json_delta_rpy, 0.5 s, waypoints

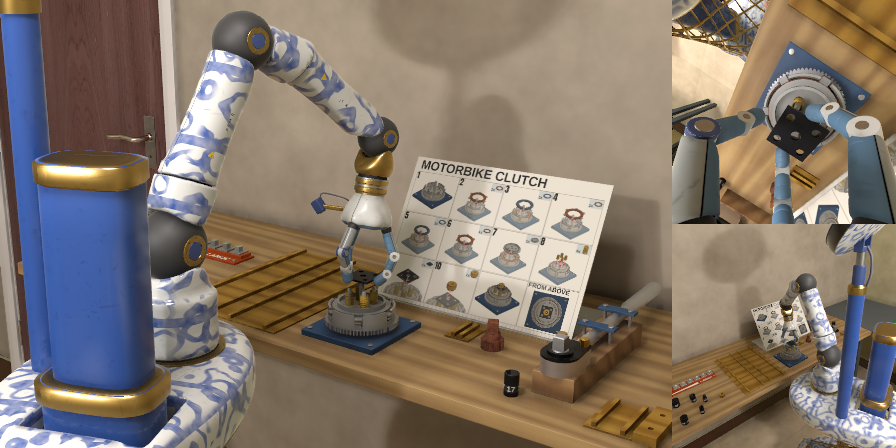R 370 -231 111, -21 9 -97, 90 -36 -23, 53, tips 0 -32 145, 32 16 146, -32 16 146. Base. Camera -1229 -636 693, 92 26 -28, 27 -96 0

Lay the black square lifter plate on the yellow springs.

{"arm": {"position": {"x": 2.4, "y": 2.9, "z": -7.4}, "rotation": {"roll": 0.7, "pitch": 0.5, "yaw": -0.5}, "grip": 0.27, "thumb": {"thumb_x": 0.0, "thumb_y": 0.2, "thumb_z": -0.1}, "index": {"index_x": -6.3, "index_y": -1.5, "index_z": -1.3}, "middle": {"middle_x": 6.3, "middle_y": -1.5, "middle_z": -1.5}}}
